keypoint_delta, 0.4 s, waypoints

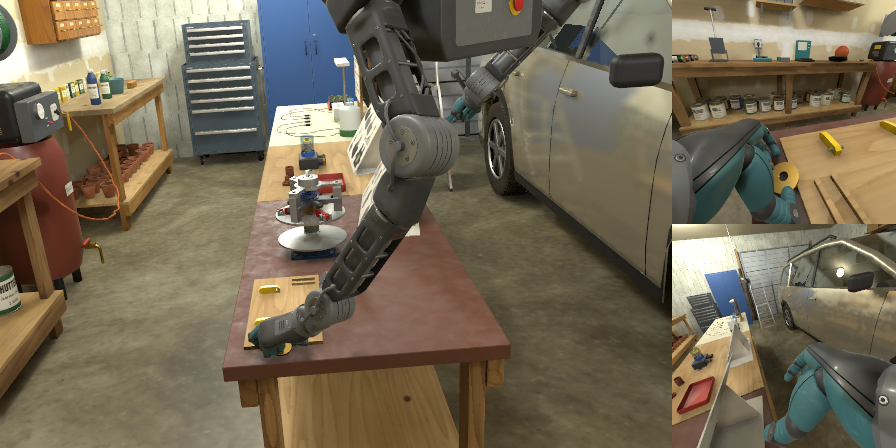R 326 388 1913, -56 73 38, 56 -1 83, 44, tips 15 6 125, 15 87 126, 7 44 74, -10 41 66. L -160 692 1161, -6 83 56, 100 4 5, 29, tips 16 -16 107, 16 -77 107, 6 -44 74, -10 -41 66. Base. Camera 704, -2 34 94, 100 6 0

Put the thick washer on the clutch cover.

R500500499497501497503501505t500500500i500500500m500500500r499500499 L500504503497500499506502499t500501500i500499500m500500500r500500500 B500500500
